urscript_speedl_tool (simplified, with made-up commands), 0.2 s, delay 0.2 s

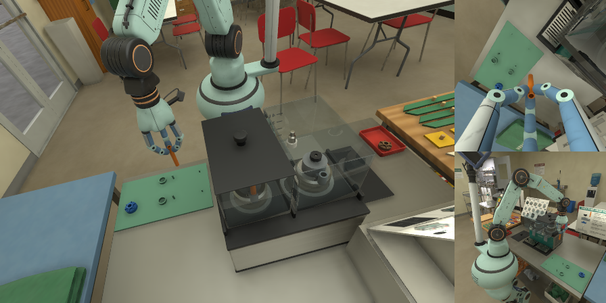R -223 402 442, -1 100 0, 36 0 -93, 7, tips 0 -10 146, 11 7 146, -10 6 146. Base. Camera 1418, -10 70 70, 99 15 0

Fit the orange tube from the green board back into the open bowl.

speedl(in_tool([0.120, 0.085, -0.226, 0.03, -0.01, 0.08]), a=5)
rq_move(255)
set_thumb([0.000, 0.000, 0.000])
set_index([0.000, 0.000, 0.000])
set_middle([0.000, 0.000, 0.000])
set_base([0.000, 0.000, 0.00])
